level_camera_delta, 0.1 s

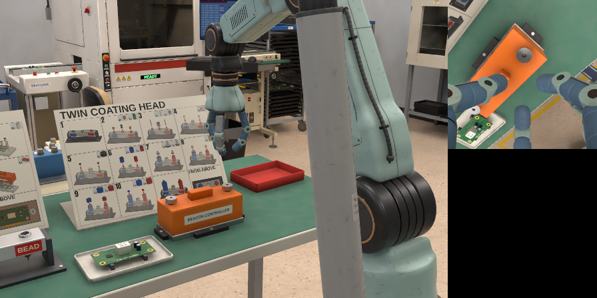R 3 344 1160, 0 100 0, 69 0 -72, 33, tips 0 -25 146, 21 12 146, -21 12 146. Base. Camera 1394, 0 29 96, 100 0 0

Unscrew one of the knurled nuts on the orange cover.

R501520502500502499502t500499501i502501500m498502500 B500500500
